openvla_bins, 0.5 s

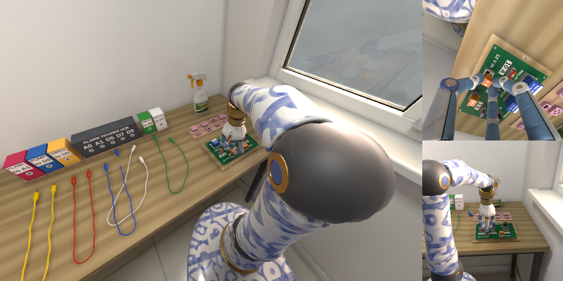R 86 35 607, -1 68 73, -55 -61 56, 9, tips 0 -24 146, 6 4 146, -6 3 145. Camera 1398, 0 -69 -73

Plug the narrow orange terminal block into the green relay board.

128 130 130 128 129 124 18 128 128 128 128 128 128 128 128 128
